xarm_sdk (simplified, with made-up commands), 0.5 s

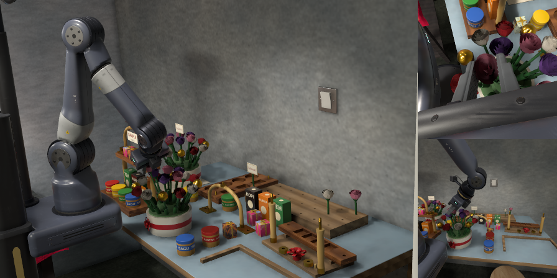R 279 -71 1046, 27 68 -68, 96 -12 25, 27. Base. Camera -514 -1550 1557, 56 79 -25, 81 -59 -7
arm.set_servo_cartesian([278.7, -71.0, 1046.3, 159.6, -43.3, 97.1])
arm.set_gripper_position(212)
base.move(0.0, 0.0, 0.0)

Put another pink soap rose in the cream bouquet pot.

arm.set_servo_cartesian([282.5, -72.0, 1034.0, 159.6, -43.2, 97.1])
arm.set_gripper_position(175)
base.move(0.1, 0.0, 0.0)
